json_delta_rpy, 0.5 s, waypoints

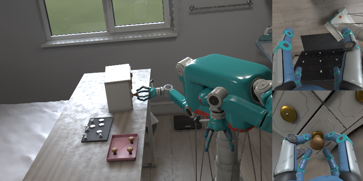R 132 -705 82, 85 -53 1, 3 4 -100, 42, tips 0 -28 123, 28 0 123, 0 28 123, -28 0 123. L 376 253 250, 0 1 -100, 0 -100 -1, 126, tips 0 73 123, 73 0 123, 0 -73 123, -73 0 123. Base. Camera 1284 1073 1065, -49 -77 -41, -81 58 -11

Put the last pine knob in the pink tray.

{"right": {"position": {"x": 1.0, "y": -0.7, "z": -0.1}, "rotation": {"roll": 22.2, "pitch": -13.0, "yaw": -2.5}, "grip": 0.23, "thumb": {"thumb_x": 0.0, "thumb_y": 6.3, "thumb_z": 0.8}, "index": {"index_x": -6.6, "index_y": 0.0, "index_z": 0.6}, "middle": {"middle_x": 0.0, "middle_y": -6.5, "middle_z": 0.1}, "ring": {"ring_x": 6.2, "ring_y": 0.0, "ring_z": 0.7}}, "left": {"position": {"x": 0.3, "y": 0.0, "z": -0.1}}}
